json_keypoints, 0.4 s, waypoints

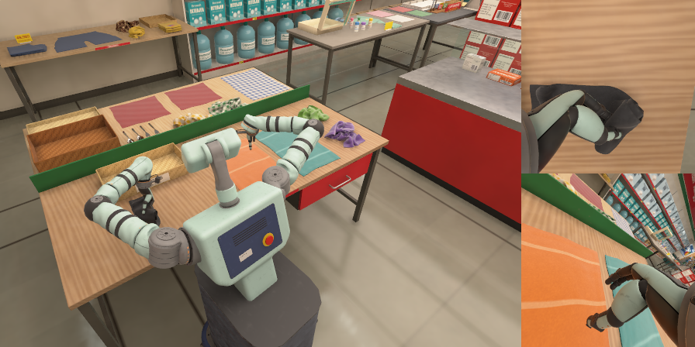R 536 -435 902, 0 0 -100, 70 -72 0, 59, tips 13 3 104, 18 75 106, 3 75 106. L 507 174 825, -60 63 -48, -33 35 88, 4, tips 12 -24 106, 18 -40 105, 4 -40 106. Base. Camera -509 396 1814, 58 -50 -64, -65 -76 0
{"right": {"points": [535.8, -434.7, 1022.1, 508.0, -406.6, 902.1, 563.3, -463.6, 902.2], "thumb": [12.5, 3.4, 104.4], "index": [17.7, 75.5, 105.6], "middle": [3.2, 75.3, 105.6]}, "left": {"points": [579.7, 98.1, 883.2, 503.2, 178.3, 835.7, 511.0, 170.1, 815.0], "thumb": [12.3, -23.5, 105.6], "index": [17.6, -39.8, 104.7], "middle": [3.5, -39.5, 105.7]}, "base": [0.0, 0.0, 0.000]}

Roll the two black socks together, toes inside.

{"right": {"points": [535.8, -433.7, 1022.9, 507.9, -405.5, 902.9, 563.4, -462.7, 903.0], "thumb": [12.6, 3.1, 104.4], "index": [17.7, 75.7, 105.6], "middle": [3.3, 75.5, 105.6]}, "left": {"points": [582.7, 96.0, 884.1, 505.4, 176.1, 838.3, 511.8, 169.6, 820.5], "thumb": [17.1, -61.5, 87.7], "index": [14.8, -19.2, 92.8], "middle": [4.5, -27.8, 98.2]}, "base": [0.0, -0.2, 0.000]}
